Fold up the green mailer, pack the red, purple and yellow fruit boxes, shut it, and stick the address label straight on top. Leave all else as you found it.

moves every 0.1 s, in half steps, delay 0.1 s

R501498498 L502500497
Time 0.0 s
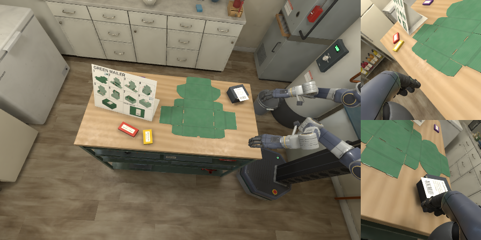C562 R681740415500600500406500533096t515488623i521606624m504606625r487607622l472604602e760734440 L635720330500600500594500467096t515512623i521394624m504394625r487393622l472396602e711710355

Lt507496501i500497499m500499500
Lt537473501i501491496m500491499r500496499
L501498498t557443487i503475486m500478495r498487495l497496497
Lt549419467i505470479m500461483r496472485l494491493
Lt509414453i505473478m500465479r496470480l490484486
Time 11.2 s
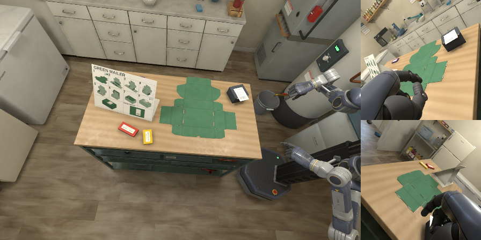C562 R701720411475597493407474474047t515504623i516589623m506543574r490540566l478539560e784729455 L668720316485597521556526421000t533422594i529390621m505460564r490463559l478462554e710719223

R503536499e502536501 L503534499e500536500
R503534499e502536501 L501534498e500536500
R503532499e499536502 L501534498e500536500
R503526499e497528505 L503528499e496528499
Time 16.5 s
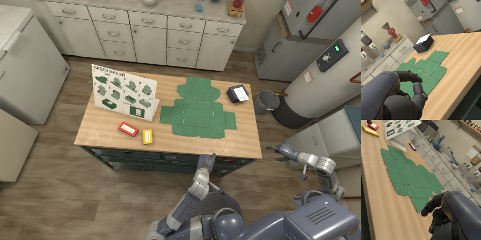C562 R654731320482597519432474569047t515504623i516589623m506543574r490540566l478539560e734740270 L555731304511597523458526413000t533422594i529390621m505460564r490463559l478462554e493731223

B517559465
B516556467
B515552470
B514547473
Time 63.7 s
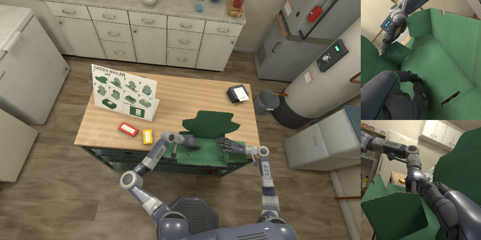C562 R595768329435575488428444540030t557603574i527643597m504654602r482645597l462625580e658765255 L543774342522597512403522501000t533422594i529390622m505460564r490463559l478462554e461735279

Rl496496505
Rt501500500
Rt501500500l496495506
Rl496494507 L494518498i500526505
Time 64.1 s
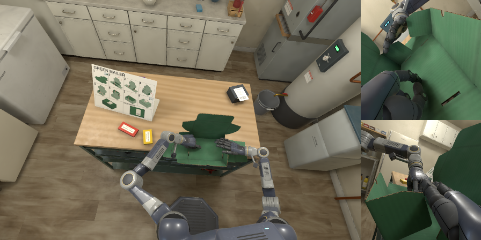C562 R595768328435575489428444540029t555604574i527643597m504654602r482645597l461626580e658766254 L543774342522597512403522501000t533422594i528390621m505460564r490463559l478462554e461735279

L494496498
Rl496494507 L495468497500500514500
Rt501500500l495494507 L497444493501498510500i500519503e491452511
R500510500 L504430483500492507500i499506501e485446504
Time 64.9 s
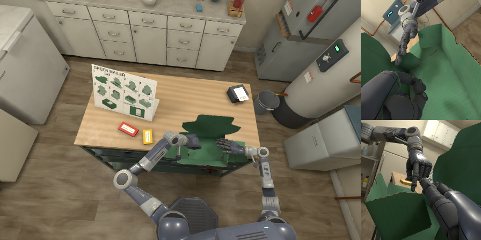C562 R595768328435576489427443539030t557604574i527643597m504654602r482645597l461625583e658766254 L544758334514598511402516488000t533422595i530403625m505460564r490463559l478462554e455722277

Rl494493507 L518462433490466501500i499492497
L520468431490468501500e483438479
L526484428492474502500e493438488
L534502424493480503500e504448501
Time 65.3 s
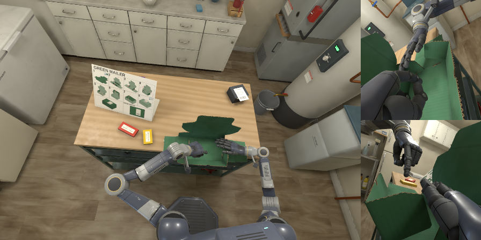C562 R595767328435576489427443539030t556604574i527643597m504654602r482645597l460624584e658766254 L548750319511599507408513463000t533422594i529391622m505460564r490463559l478462554e450709272

Rl494494506 L543518421494486501500e513458513
L543532428496490502500e518474527
Rl494494505 L532546449496494502500e519500529
Rl494493506 L518550476497496501500
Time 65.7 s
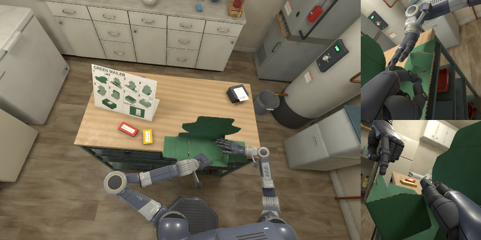C562 R595767328435576490427443539030t556604574i527643597m504654602r482645597l460624584e658766254 L556753302508600505413510452000t533422594i529390621m505460564r490463559l478462554e452700274

Rl494492506 L509546501
L503534521
Rl493494504 L501506534
R501520503489502498500t499500500l492495503 L501484542e510482507
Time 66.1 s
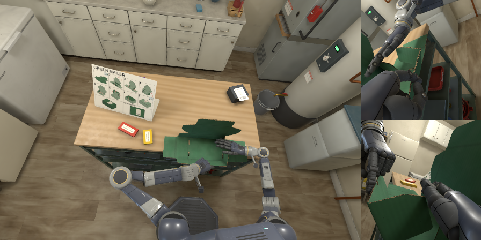C562 R595767328435576490427443538030t556604574i527643597m504654602r482645597l461622587e658766254 L559763301508600504414509451000t533422594i529390621m505460564r490463559l478462554e454705278

R501528506498502499500t500500501l492495502 L504480541
R500534507506500499500l492495502 L504486534
R499536509507500497500l492496501 L502492518i500499500
R499534509504502498500l492497500
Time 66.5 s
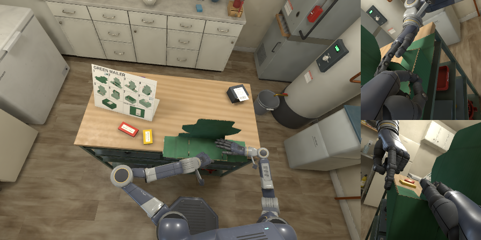C562 R595768329435576496427440534030t556604575i527643597m504654602r482645597l461622587e657767253 L559759309508600504413509451000t533422594i529391621m505460564r490463559l478462554e456702280

Rt501500500l492497500
R499524504l493498499
Rl493498499
Rl493498499
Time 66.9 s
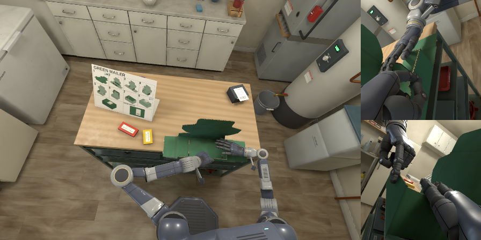C562 R595770330436576502427438530029t556604574i527643597m504654602r482645597l459624584e656768252 L559759310508600504414509451000t533422594i529390621m505460564r490463559l478462554e456702280

Rt500499501l494498499
Rl494498499
Rl494498499
R499522502491500499500l495499498
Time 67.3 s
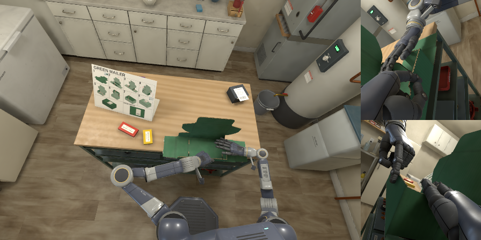C562 R595770330436577501427438530029t554605573i527643597m504654602r482645597l459626581e656768252 L559759310508600504414509451000t533422594i529390621m505460564r490463559l478462554e456702280

Rt502498502l495499499 L501502503
Rl495498499
Rt503498502l496498500
Rt503498502l496498501
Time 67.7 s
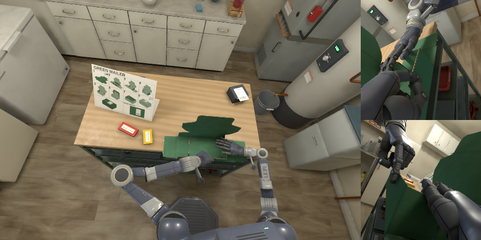C562 R595770331436577501427438530029t554605573i527643597m504654602r482645597l458628578e656768253 L559759310508600504414509451000t533422594i529390621m505460564r490463559l478462554e456702280

Rl496497501
Rl496497501
Rt502498503l496497501 L481500492
Rl496497502 L455500482
R497520501l496497502 L461486479501498498500
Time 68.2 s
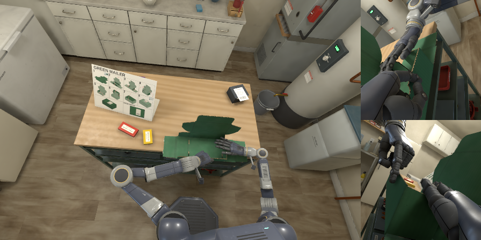C562 R595770331436577501427439530029t555604574i527643597m504654602r482645597l458628577e656768253 L558759310508600504414509451000t533422594i529390621m505460564r490463559l478462554e455702278

R498522503494502498500t503498502l496497502 L490466486503496495500e483482474
Rl496497502 L526446498506494492500e507472504
Rl496496502 L552432508508492488500e523474527
R502522501t501498502 L558436532509492487500e532482538
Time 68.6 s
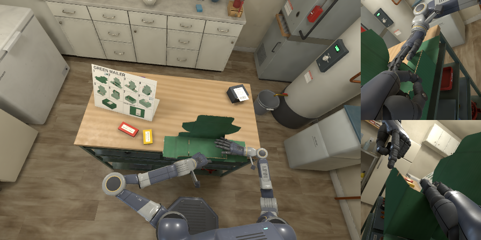C562 R595771331436577502427438530030t555604575i527643597m504654602r482645597l458628578e656768253 L555752307512599507415514448000t533422594i529390621m505460564r490463559l478462554e451700272

Rt503498502l497497502 L552450559510492485500e528496538
Rl498494506 L545462576512492482500e527512535
Rt505497502 L539468586512490482500e530518534
Rt504497502r501500500l499493508 L535472591512490482500e528524533
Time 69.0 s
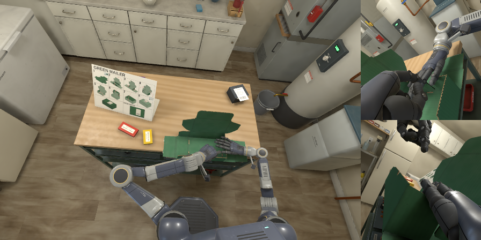C562 R595771332436577501427439531029t555604574i527643597m504654602r482645597l457627576e656768253 L567740319522596516421527445000t533422594i529390621m505460564r490463559l478462554e457698281

Rl499494508 L537474592514490483500e528526533
Rl499495508 L531480590513492484500e532524531
Rt504497501l499494508 L525484589511494488500e530520527
Rl499494508 L516492583507496493500e529514524
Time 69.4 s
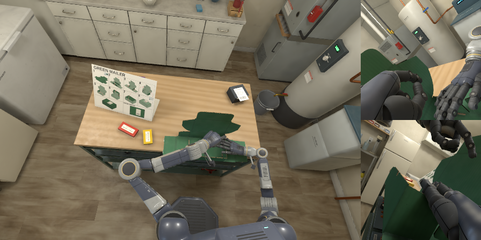C562 R595771332436577501427439531030t556604575i527643597m504654602r483645597l458625580e656768253 L575734339532591526429542443000t533422594i529390621m505460564r490463559l478462554e464703288

Rt504498501l498494508 L508502578502498497500e529510522
Rt506497501l498494508 L502510566e522514517
R497522498e497502501 L499516555e520516513
Rt501499502l498492509 L499512531
